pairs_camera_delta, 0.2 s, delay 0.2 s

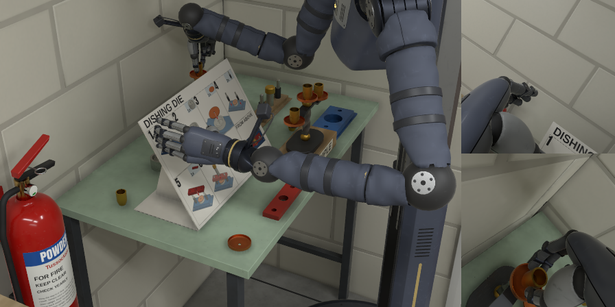R -100 -268 2037, 1 86 52, 20 -51 84, 21, tips 14 28 125, 24 64 126, 6 65 125, -10 41 58, -21 40 53. L -97 -58 1435, -42 -29 86, 89 8 46, 96, tips 15 12 123, 21 -106 124, 4 -106 125, -13 -107 122, -28 -104 102. Base. Camera 989, -2 -86 -51

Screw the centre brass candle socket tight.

R: position x=-1 y=-1 z=+0 rotation rx=-0.4 ry=-19.9 rz=-11.8 grip=+11 thumb thumb_x=+1 thumb_y=-5 thumb_z=+0 index index_x=+0 index_y=+6 index_z=+0 middle middle_x=+0 middle_y=+6 middle_z=+0 ring ring_x=+0 ring_y=+0 ring_z=+2 little little_x=+0 little_y=-1 little_z=+2 | L: position x=+1 y=-1 z=+0 rotation rx=+0.0 ry=+0.0 rz=+0.1 | base forward=+0 left=+0 turn_left=+0.0
